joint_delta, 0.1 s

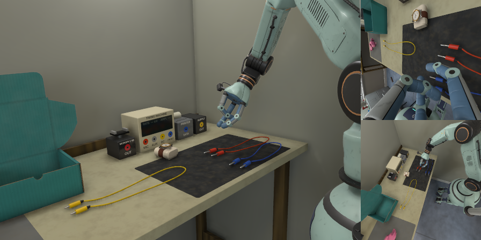R joints 33 34 100 -131 -64 -125, 470 -127 132, 21 62 -76, -43 -64 -64, 31, tips 0 28 103, 18 10 147, -18 10 147. Torso joints 290. Base. Camera -155 630 391, 71 -66 -24, -69 -73 -5

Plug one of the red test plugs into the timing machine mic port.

R520564399457452442499t500500500i500500500m500500500 B500500500
